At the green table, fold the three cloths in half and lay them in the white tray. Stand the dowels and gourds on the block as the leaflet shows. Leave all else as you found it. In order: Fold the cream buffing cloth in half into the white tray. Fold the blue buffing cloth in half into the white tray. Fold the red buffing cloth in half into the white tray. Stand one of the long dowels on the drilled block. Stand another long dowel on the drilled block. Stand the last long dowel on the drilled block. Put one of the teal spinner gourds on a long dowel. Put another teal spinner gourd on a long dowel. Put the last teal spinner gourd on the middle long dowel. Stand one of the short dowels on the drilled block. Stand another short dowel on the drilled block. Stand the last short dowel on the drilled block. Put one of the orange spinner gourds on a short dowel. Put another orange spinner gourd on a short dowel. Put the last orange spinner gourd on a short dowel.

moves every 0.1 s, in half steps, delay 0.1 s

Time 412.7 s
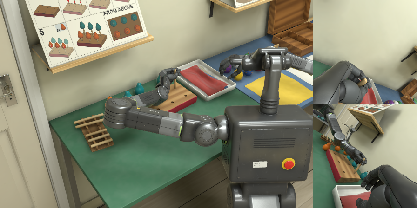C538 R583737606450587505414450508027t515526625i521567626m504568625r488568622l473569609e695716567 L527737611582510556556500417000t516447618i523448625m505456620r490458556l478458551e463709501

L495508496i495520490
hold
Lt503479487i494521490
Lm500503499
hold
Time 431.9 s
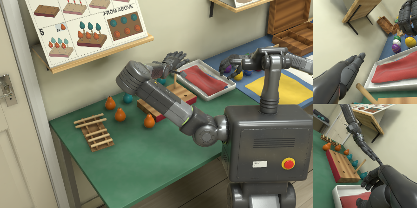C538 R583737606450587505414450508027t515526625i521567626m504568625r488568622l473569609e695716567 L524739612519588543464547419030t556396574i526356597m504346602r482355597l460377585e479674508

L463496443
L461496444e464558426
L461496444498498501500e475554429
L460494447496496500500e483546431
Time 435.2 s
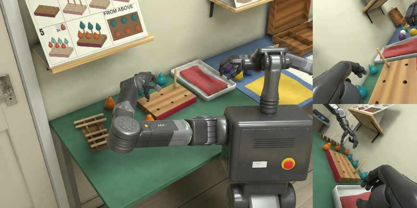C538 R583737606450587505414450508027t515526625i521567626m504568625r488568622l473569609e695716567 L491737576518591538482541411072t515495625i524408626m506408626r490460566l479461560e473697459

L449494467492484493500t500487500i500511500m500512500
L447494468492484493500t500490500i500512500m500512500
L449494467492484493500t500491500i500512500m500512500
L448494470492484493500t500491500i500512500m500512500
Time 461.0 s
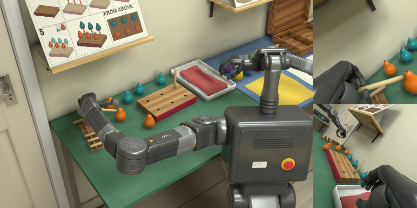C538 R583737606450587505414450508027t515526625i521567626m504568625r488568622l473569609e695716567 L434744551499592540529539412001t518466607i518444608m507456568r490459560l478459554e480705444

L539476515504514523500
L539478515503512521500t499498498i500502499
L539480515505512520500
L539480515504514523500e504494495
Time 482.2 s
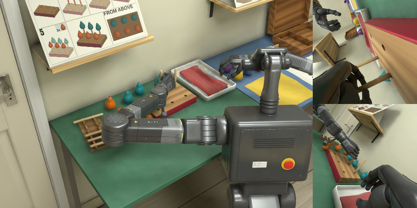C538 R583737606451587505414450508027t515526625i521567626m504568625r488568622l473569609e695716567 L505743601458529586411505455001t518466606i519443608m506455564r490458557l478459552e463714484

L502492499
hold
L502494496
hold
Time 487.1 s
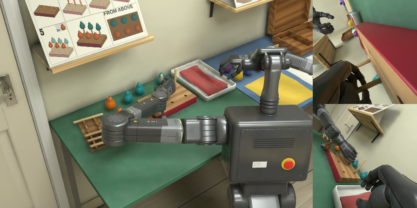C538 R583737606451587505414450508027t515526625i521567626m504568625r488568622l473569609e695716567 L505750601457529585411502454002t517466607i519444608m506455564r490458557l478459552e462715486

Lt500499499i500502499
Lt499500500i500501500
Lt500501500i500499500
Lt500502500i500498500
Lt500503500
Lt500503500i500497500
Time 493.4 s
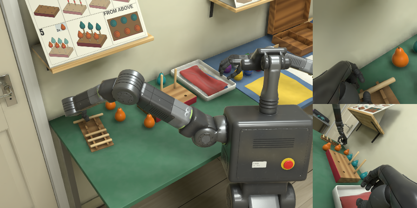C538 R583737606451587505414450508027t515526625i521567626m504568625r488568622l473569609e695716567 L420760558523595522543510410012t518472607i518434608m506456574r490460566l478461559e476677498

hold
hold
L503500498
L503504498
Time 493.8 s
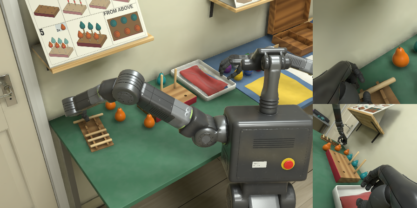C538 R583737606451587505414450508027t515526625i521567626m504568625r488568622l473569609e695716567 L420760558523595521543510410012t518472607i518434608m506456574r490460566l478461559e476677498

L503506498
L503508498
L503508498
L502510499
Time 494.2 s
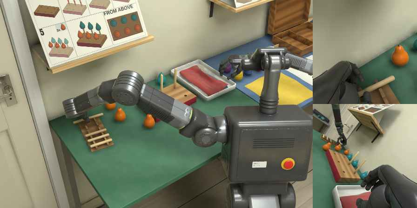C538 R583737606451587505414450508027t515526625i521567626m504568625r488568622l473569609e695716567 L420763558523595521543510410012t518472607i518434608m506456574r490460566l478461559e476677497

L502510499
L502510499
L502508499
L502508499
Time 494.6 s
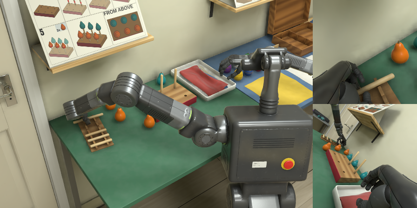C538 R583737606451587505414450508027t515526625i521567626m504568625r488568622l473569609e695716567 L420765558523595521543510410012t518472607i518434608m506456574r490460566l478461559e475679497

L501506497
L502504496
hold
L502498499
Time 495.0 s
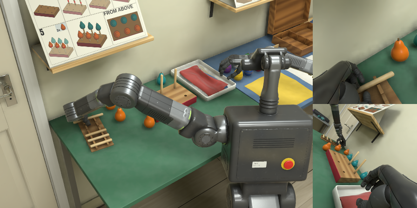C538 R583737606451587505414450508027t515526625i521567626m504568625r488568622l473569609e695716567 L420767558523595522543510410012t518472607i518434608m506456574r490460566l478461559e474680497

L502498499
hold
hold
Lt500496500i500505500
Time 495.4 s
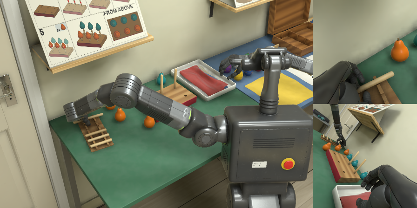C538 R583737606451587505414450508027t515526625i521567626m504568625r488568622l473569609e695716567 L420767558522595521543510410012t518472607i518434608m506456574r490460566l478461559e474680497

hold
Lt500496500i501505500
Lt500497500i501505500
Li501505500
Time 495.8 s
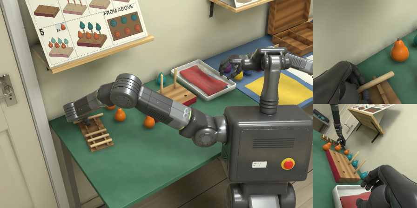C538 R583737606451587505414450508027t515526625i521567626m504568625r488568622l473569609e695716567 L420767558522595521543510410005t518468607i518439608m506456574r490460566l478461559e474680497

Li500505500
Lt500501499i500501499
Lt500500498i500502498r500500499
Lt500497498i500503498m500500497r500500497l501499498
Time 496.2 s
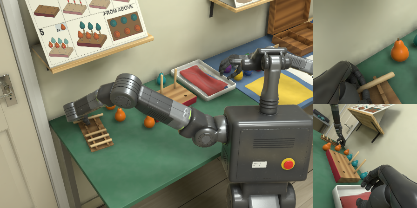C538 R583737606451587505414450508027t515526625i521567626m504568625r488568622l473569609e695716567 L420767558522595521543510410003t518468607i518443608m506456574r490460566l478461559e474680497

hold
L502498499i500503499m500500497r500500497l501499497
Lm500500497r500500497
Lt500499500m500500497l500500498
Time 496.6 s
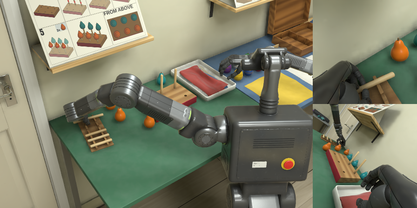C538 R583737606451587505414450508027t515526625i521567626m504568625r488568622l473569609e695716567 L420767558523595521543510410001t518466606i518443608m507456571r490460563l479460557e474680497

Lm500500497r500499498l500500498
hold
hold
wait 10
L502490499
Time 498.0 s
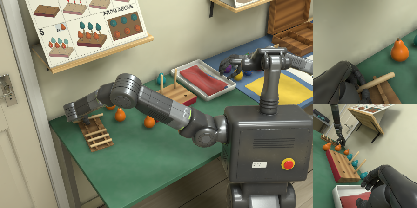C538 R583737606451587505414450508027t515526625i521567626m504568625r488568622l473569609e695716567 L420767558523595521543510410001t518466606i518443608m507456567r490459560l479460555e474680497

L502482499
L503476498
L503476498
L502476499
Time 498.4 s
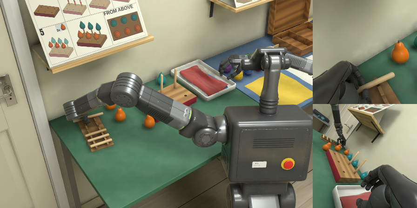C538 R583737606451587504414450508027t515526625i521567626m504568625r488568622l473569609e695716567 L420765558522595521543510410002t518466606i518443608m507456567r490459560l479460555e475679497

L501478497
hold
hold
L502496499
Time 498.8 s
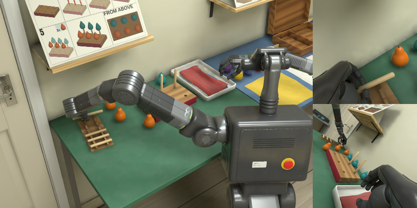C538 R583737606451587505414450508027t515526625i521567626m504568625r488568622l473569609e695716567 L420761558522595521543510410002t518466606i518443608m507456567r490459560l479460555e476677497

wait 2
L505480497499502503500
L509460495500504504500
L518442494505508509500
L526436497507512512500
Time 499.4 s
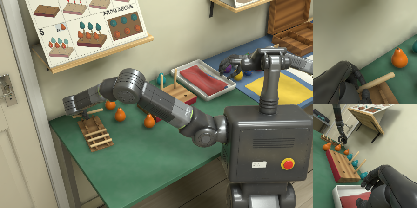C538 R583737606451587505414450508027t515526625i521567626m504568625r488568622l473569609e695716567 L421758558521595521542511410002t518466606i518443608m507456567r490459560l479460555e478674497

L532438500510516517500
L534446503511518519500
L538456506512518521500
L540464509512520521500
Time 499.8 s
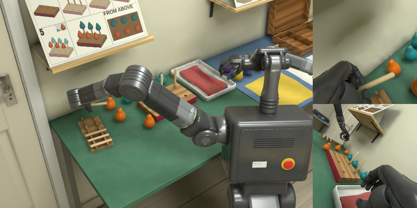C538 R583737606450587505414450508027t515526625i521567626m504568625r488568622l473569609e695716567 L426746558513596526531521407002t518466606i518443608m507456567r490459560l479460555e483667490

L540470509512520521500
L536476510512520521500
L534480511512520521500
L534482511512520521500
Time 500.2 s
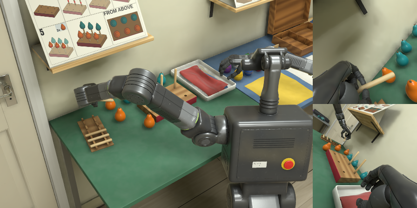C538 R583737606450587504414450508027t515526625i521567626m504568625r488568622l473569609e695716567 L433740561502595532514532406002t518466606i518443608m507456567r490459560l479460555e486665481

L534484511512520521500
L534486511512520521500
L534488511512520521500e497512471
L534488511512520521500
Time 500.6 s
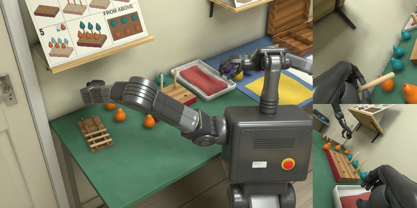C538 R583737606450587504414450508027t515526625i521567626m504568625r488568622l473569609e695716567 L439737564493591541495540409002t518466606i518443608m507456567r490459560l479460555e486667474

L534486511512520521500
L532488512512518521500
L531490510512520521500
L533490509512520521500
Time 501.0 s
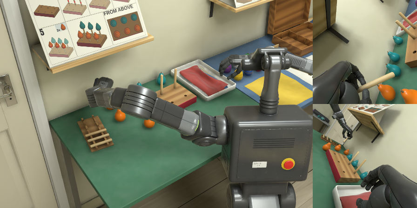C538 R583737606451587505414450508027t515526625i521567626m504568625r488568622l473569609e695716567 L446735567486586549476545414002t518466606i518443608m507456567r490459560l479460555e486670468

L534492511512520521500
L532492512512520521500
L532492512512520521500
L532494512512520521500
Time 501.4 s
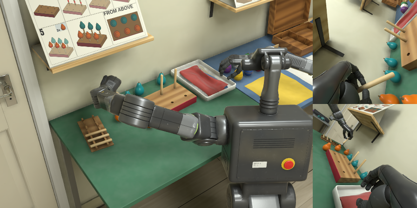C538 R583737606451587505414450508027t515526625i521567626m504568625r488568622l473569609e695716567 L452734570481579559457547423002t518466606i518443608m507456567r490459560l479460555e484675463

L534494511512520521500
L531494510512518521500
L531494510512518521500
L531496510512520521500
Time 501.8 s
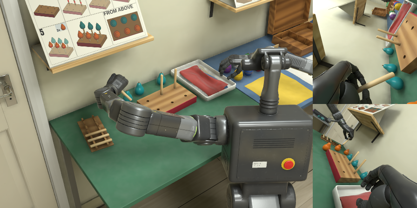C538 R583737606451587505414450508027t515526625i521567626m504568625r488568622l473569609e695716567 L458733573478570568440545434002t518466606i518443608m507456567r490459560l479460555e482681460

L531496510513520523500
L531496510512520521500
L528494509512520521500
L527494507512520521500
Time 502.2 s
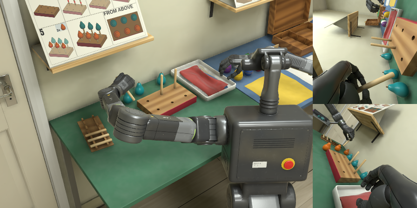C538 R583737606451587505414450508027t515526625i521567626m504568625r488568622l473569609e695716567 L464732576478561577425540447002t518466606i518443608m507456567r490459560l479460555e479686459

L528496509512520521500
L528496509512520521500
L531496510512520521500
L531496510512520521500
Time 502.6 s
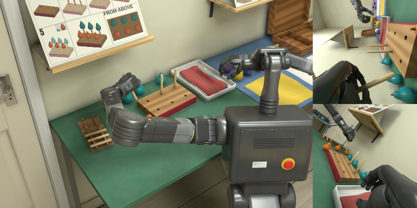C538 R583737606451587505414450508027t515526625i521567626m504568625r488568622l473569609e695716567 L469731578482551584413531462002t518466606i518443608m507456567r490459560l479460555e477690459

L532498512512518521500
L533498513512518521500
L537498516511520524500
L540500518510520522500
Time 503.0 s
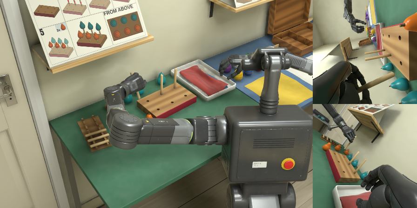C538 R583737606451587505414450508027t515526625i521567626m504568625r488568622l473569609e695716567 L476731581486541590405520477002t518466606i518443608m507456567r490459560l479460555e474693461

L547510521511518519500
L551520524511516519500
L545522522508514514500
L532518516505510509500
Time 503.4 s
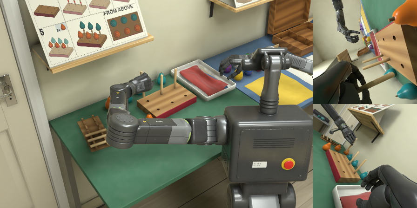C538 R583737606451587505414450508027t515526625i521567626m504568625r488568622l473569609e695716567 L485733586493532594401507490002t518466606i518443608m507456567r490459560l479460555e471697465

L517510506
L509502499
L503498498501500502500
hold
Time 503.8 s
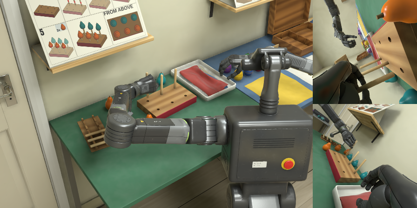C538 R583737606451587505414450508027t515526625i521567626m504568625r488568622l473569609e695716567 L490736588496530595400503495002t518466606i518443608m507456567r490459560l479460555e469699468

hold
L501500497
L501502497
L501506497
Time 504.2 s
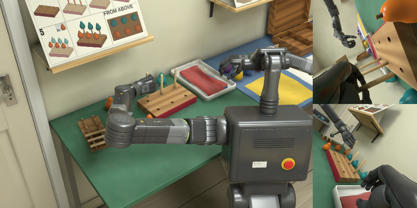C538 R583737606451587505414450508027t515526625i521567626m504568625r488568622l473569609e695716567 L489736588496530595400502495002t518466606i518443608m507456567r490459560l479460555e469699468

L502510499
L502510499
L501510497499500503500
L501508497
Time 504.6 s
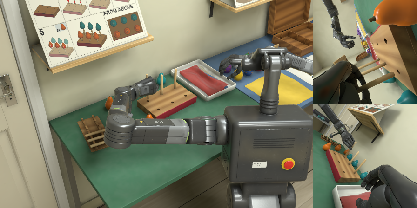C538 R583737606451587505414450508027t515526625i521567626m504568625r488568622l473569609e695716567 L489738588496530595400503495002t518466606i518443608m507456567r490459560l479460555e469701468

hold
L503500498
hold
hold
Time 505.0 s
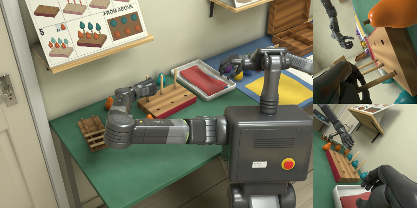C538 R583737606451587505414450508027t515526625i521567626m504568625r488568622l473569609e695716567 L489740588496530595400501495002t518466606i518443608m507456567r490459560l479460555e469701469

hold
L502498499
L502500499
hold
L502500499
hold
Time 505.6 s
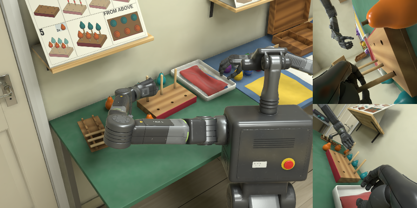C538 R583737606451587505414450508027t515526625i521567626m504568625r488568622l473569609e695716567 L489740588496530595400501495002t518466606i518443608m507456567r490459560l479460555e468701469

L503500498
hold
L503500498
hold
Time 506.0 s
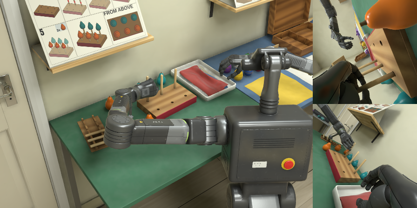C538 R583737606451587505414450508027t515526625i521567626m504568625r488568622l473569609e695716567 L490741588496530595400501495002t518466606i518443608m507456567r490459560l479460555e468701469

L501498497
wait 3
L502498499
L502500499
L502502499
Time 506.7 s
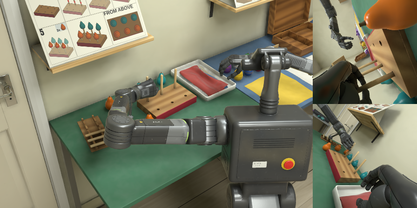C538 R583737606451587505414450508027t515526625i521567626m504568625r488568622l473569609e695716567 L489741588496530595400501495002t518466606i518443608m507456567r490459560l479460555e468701469

L502504499
L503504498
L502506496
L502508496
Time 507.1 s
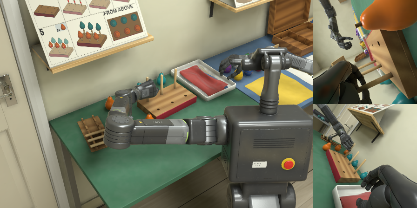C538 R583737606451587505414450508027t515526625i521567626m504568625r488568622l473569609e695716567 L489742588496530595400501495002t518466606i518443608m507456567r490459560l479460555e468702469

L502510499
L502510499
L502510499
L501508497
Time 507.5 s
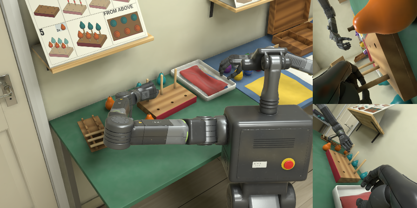C538 R583737606451587505414450508027t515526625i521567626m504568625r488568622l473569609e695716567 L490745588496530595400501495002t518466606i518443608m507456567r490459560l479460555e468703469

L502506499
L502504499
L502504499
hold
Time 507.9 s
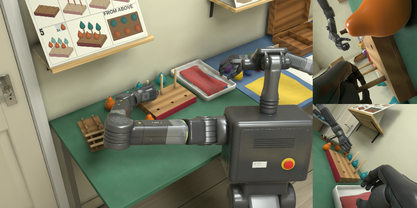C538 R583737606451587505414450508027t515526625i521567626m504568625r488568622l473569609e695716567 L489747588496530595400502495002t518466606i518443608m507456567r490459560l479460555e467704470

hold
hold
Li500502500
Lt499500500i500501500
Lt500501500i500499500
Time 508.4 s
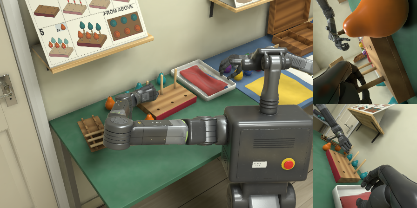C538 R583737606451587505414450508027t515526625i521567626m504568625r488568622l473569609e695716567 L489747588496530595400501495002t518466606i518443608m507456567r490459560l479460555e467704470

Lt500502500i500498499
Lt501503500i500497499
Lt500504501i499497500
Lt500506501i499493500m500500503r500500502l500500502
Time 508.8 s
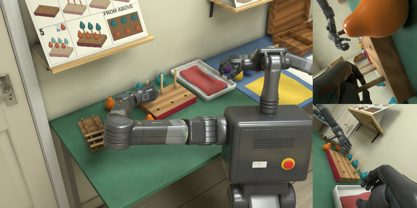C538 R583737606451587505414450508027t515526625i521567626m504568625r488568622l473569609e695716567 L489747588496530595400501495005t518468606i518441608m507456567r490459560l479460555e467704470

Lt499503500m500500505r500500503
Lm500500505r500499503
Lt500500499i500498500m500500504r500500502l500500502
Lr500500502
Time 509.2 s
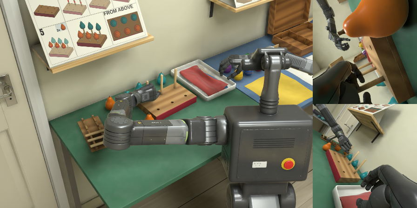C538 R583737606451587505414450508027t515526625i521567626m504568625r488568622l473569609e695716567 L489747588496530595400501495013t517473607i517434608m507456572r490459563l478460556e467704470

Ll500500502
Lr500500502
hold
Lr500501501l501500501
L502496496
L505494488
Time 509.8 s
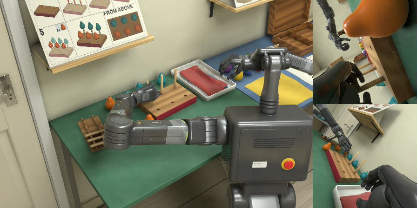C538 R583737606451587505414450508027t515526625i521567626m504568625r488568622l473569609e695716567 L489747588496530595400501495013t517473606i518433608m507456574r490460566l479460559e467704470

L506490478
L505484469l500501500
L500480463
L491474464497498499500
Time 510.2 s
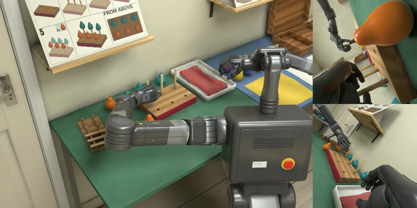C538 R583737606451587505414450508027t515526625i521567626m504568625r488568622l473569609e695716567 L490746584496530595400501495013t517473606i518433608m507456574r490460566l479461559e469702467

L480472470495498499500
L475472473493498500500
L472476475490498499500
L471478478488496500500
